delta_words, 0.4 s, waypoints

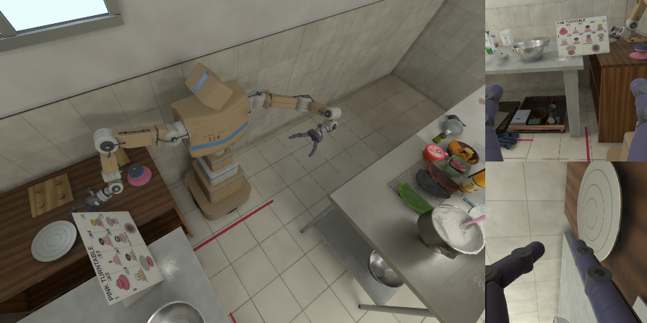R -753 1130 329, -72 21 -66, 16 98 14, 27, tips 0 -30 146, 0 13 157. L 391 952 698, -79 7 -61, -61 5 79, 126, tips 0 75 146, 0 -74 147. Base. Camera 1235, 6 85 52, 100 -7 0

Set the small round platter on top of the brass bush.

R left 18 down 83 near 13 tipaway 3 tipright 3 close 1i500500500 L left 1 down 1 tipaway 0
